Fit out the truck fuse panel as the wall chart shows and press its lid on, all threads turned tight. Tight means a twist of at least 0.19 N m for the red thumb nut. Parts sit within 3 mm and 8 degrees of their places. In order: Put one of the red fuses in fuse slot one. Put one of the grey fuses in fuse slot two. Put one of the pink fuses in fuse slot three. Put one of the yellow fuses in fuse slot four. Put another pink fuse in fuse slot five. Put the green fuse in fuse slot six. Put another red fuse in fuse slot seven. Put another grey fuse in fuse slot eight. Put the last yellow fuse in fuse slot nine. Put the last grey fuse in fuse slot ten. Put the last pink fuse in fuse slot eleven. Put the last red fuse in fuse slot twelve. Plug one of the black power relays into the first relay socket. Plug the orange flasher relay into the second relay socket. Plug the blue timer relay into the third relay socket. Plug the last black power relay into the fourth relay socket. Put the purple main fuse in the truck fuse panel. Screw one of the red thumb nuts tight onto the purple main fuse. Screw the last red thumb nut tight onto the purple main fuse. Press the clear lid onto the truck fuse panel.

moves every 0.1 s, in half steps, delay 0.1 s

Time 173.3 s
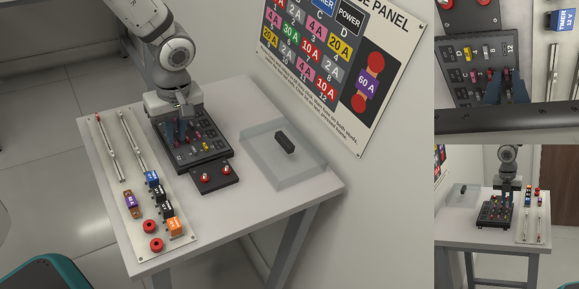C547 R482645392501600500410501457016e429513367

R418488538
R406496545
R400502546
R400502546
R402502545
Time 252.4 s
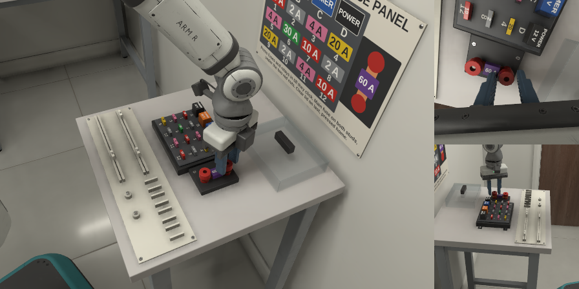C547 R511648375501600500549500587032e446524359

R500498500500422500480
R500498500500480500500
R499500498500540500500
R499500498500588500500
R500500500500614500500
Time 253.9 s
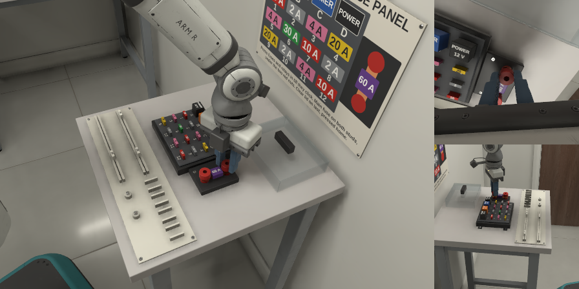C547 R511648374501600500565499424022e445524359

R502500499500626500500
R502500499500624500500
R502500499500624500500
R502500499500626500500
R502500499502626499500
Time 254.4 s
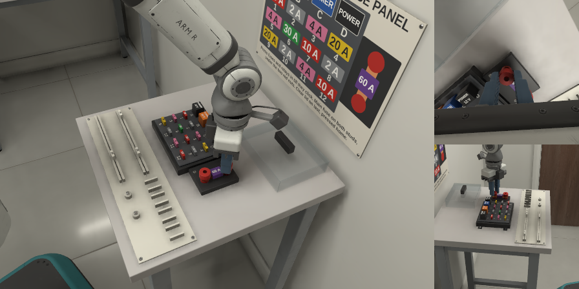C547 R511648375501600500463500407022e445524359

R502500499502626499500
R501500497500626500500
R501500497500626500500
R501500497500626500500
R501500497500626500500
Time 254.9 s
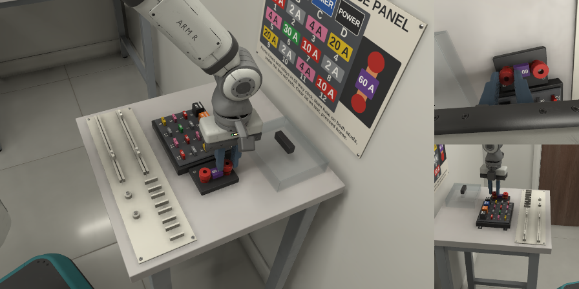C547 R511648375501600500400501491022e446524359

R501500497500626500500
R501500497500622500500
R501500497500606500500
R499500498500584500500
R499500498500548500500
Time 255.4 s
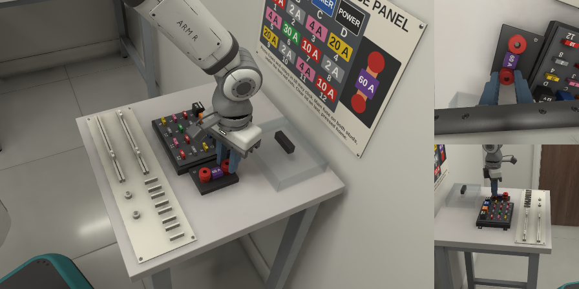C547 R511648375501600500439501579022e446524359

R499500498500518500500
hold
hold
R499500498500472500510
R499500498500438500500
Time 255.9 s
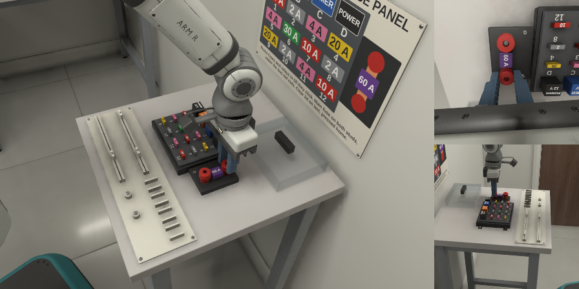C547 R511648375501600500450500587022e446524359

R499500498500406500500
R499500498500386500500
R500500500500376500500
R500500500499374498500
R500500500500374500500
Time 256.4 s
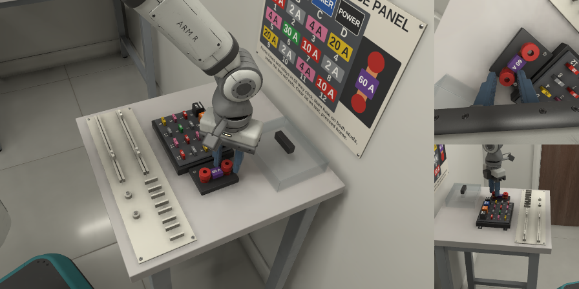C547 R511648374500600500401500515032e446524359

R500498500500376500500
R500498500500376500500
R500498500500374500500
R500500500500374500500
R500500500500374500500
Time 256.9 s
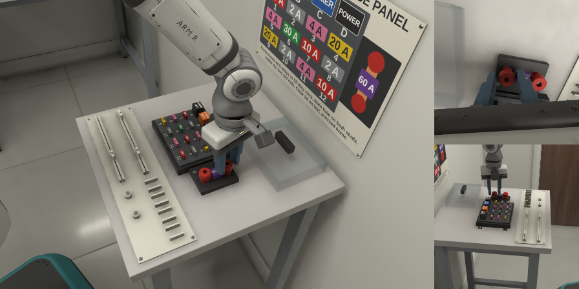C547 R511648374501600500441500419032e446524359

R500500500500376500500
R500498500500376500500
R500500500500374500500
R500500500500374500500
R500500500499374498500
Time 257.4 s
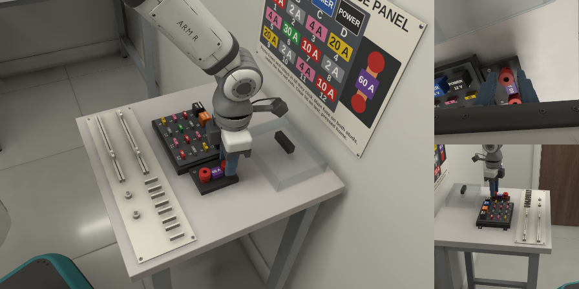C547 R511648374501600500544500410032e446524359

R500498500499374498500
R500498500500374500500
R500498500500376500500
R500500500500376500500
R500500500499374498500
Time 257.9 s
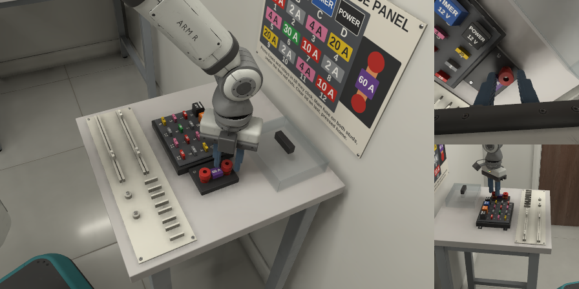C547 R511648375501600500600499497032e446524359

R500500500500374500500
R500500500500374500500
R499500498500376500500
R499498498499378498500
R500498500499394498500
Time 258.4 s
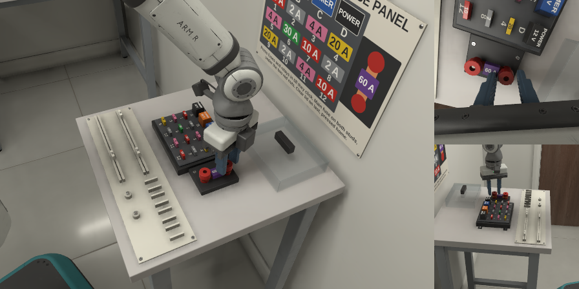C547 R511648374501600500549500587032e446524358

R498498501500422500480
R498500501500480500500
R500500500500540500500
R500500500500588500500
R500500500500614500500
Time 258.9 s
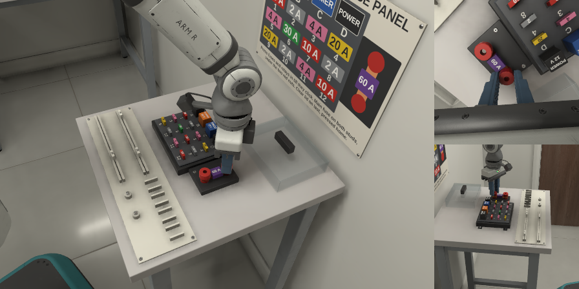C547 R511648375501600500527500596022e445524359

R500500500500624500500
R500500500503626501500
R500500500503626501500
R500500500500626500500
R500500500500624500500
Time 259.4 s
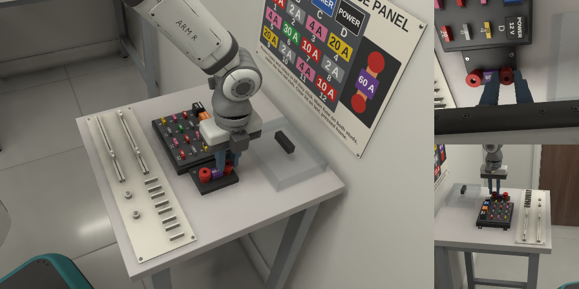C547 R511648375501600500598499522022e445524359

R502500499500624500500
R502500499500626500500
R502500499500626500500
R502500499500626500500
R502500499500626500500
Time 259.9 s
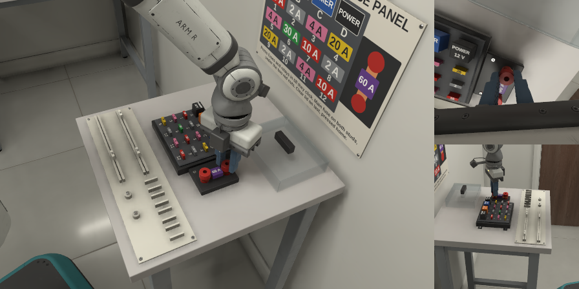C547 R511648375501600500565499424022e445524359

R502500499502626499500
R502500499502624499500
R502500499502624499500
R502500499502626499500
R502500499502626499500
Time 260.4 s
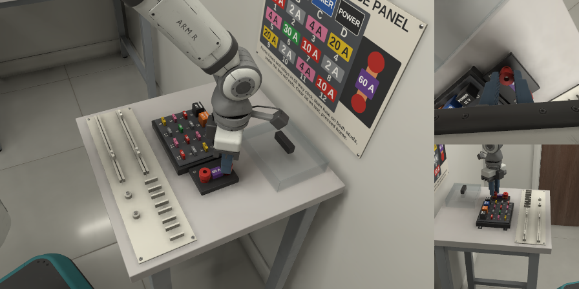C547 R511648375501600499463500407022e445524359

R502500499502626499500
R502500499502626499500
R502500499502626499500
R502500499502626499500
R502500499502626499500
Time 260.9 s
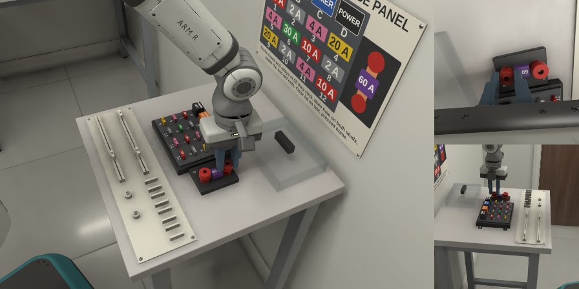C547 R511648375500600500400500491022e446524359

R502500499502626499500
R502500499500622500500
R502500499500606500500
R502500499500578500510
R500500500500520500500
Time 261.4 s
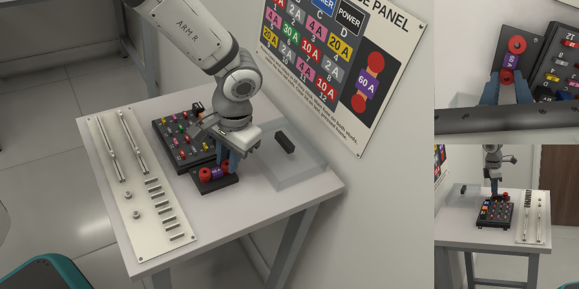C547 R511648375501600500439500579022e446524359

R500500500500460500500
R499500498500412500500
R500500500500388500500
R500500500500378500500
R500500500500376500500
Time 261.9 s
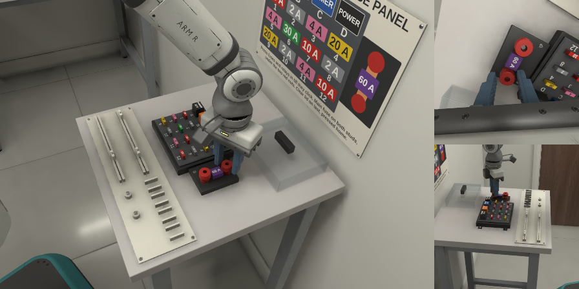C547 R511648374501600500407500537032e446524359

R500498500500376500500
R500498500500376500500
R500500500500376500500
R500500500500376500500
R500500500500376500500
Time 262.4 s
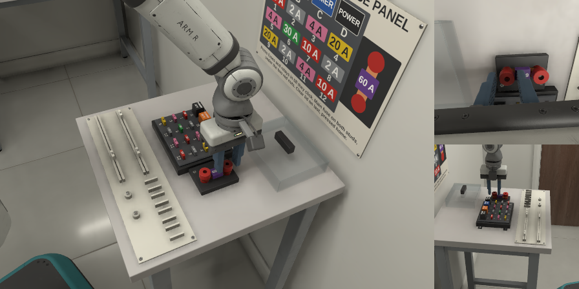C547 R511648375500600500423500436032e446525359

R500500500500376500500
R500500500500376500500
R499500498500376500500
R499498498500376500500
R500498500500374500500
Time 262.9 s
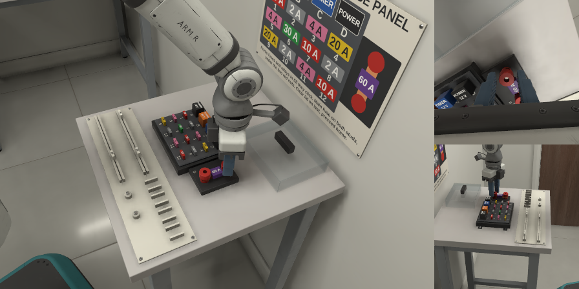C547 R511648374501600500521500402032e446524359

R500500500500374500500
R500500500500378500500
R500500500500396500500
R500500500500418500500
R498500501500452500500
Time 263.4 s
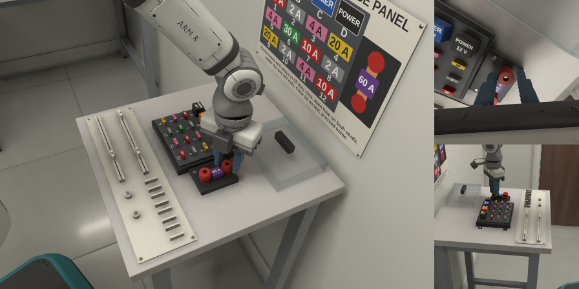C547 R511648374501600500594499465032e446525359

hold
hold
hold
R500500500500524500480
R500500500500550500500
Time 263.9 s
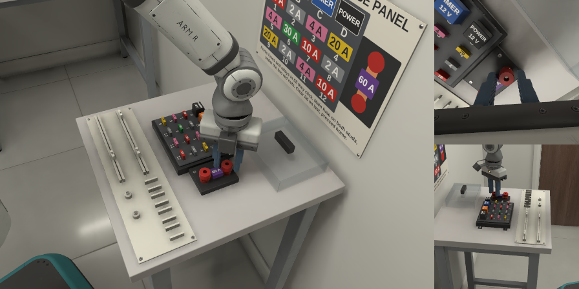C547 R511648375501600500597499477032e446524359

R500500500500578500500
R500500500500594500500
R502500499500602500500
R502500499500604500500
R502500499500604500500
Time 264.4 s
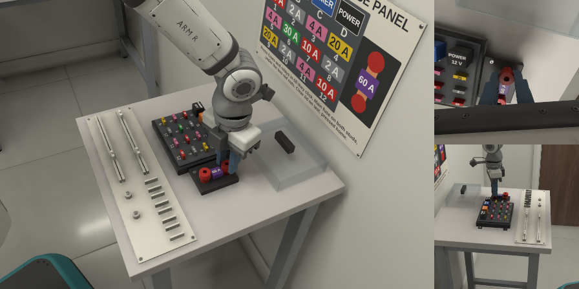C547 R511648375500600500557500418023e446524359

R502500499500604500500
R502500499500604500500
R502500499500604500500
R502500499500604500500
R502500499500604500500
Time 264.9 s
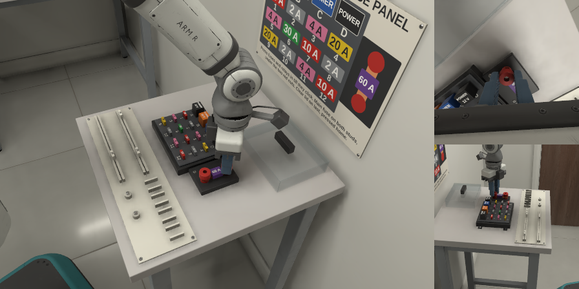C547 R511648375501600500470500405023e446524359

R502500499500604500500
R502500499500604500500
R502500499500604500500
R502500499500604500500
R502500499500606500500
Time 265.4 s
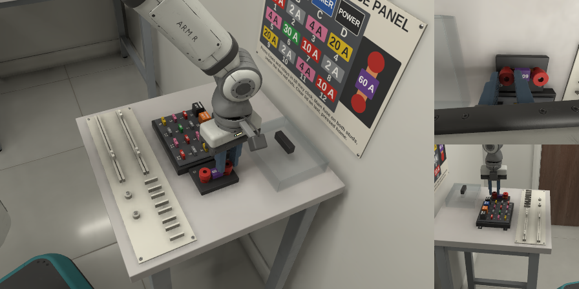C547 R511648375501600500407501464023e446524359

R500500500500472500500
hold
hold
hold
hold
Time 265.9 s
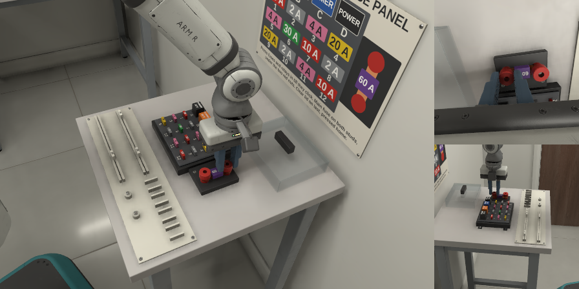C547 R511648375501600500408501461022e446524359

R500500500500520500500
R500500500500538500500
R500500500500534500500
hold
hold
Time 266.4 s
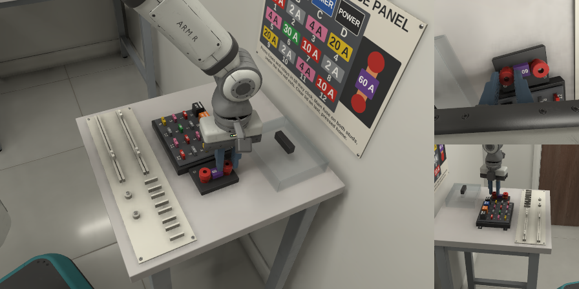C547 R511648375501600500403501477022e446524359

hold
R500498500500504500512
hold
hold
hold
R500498500
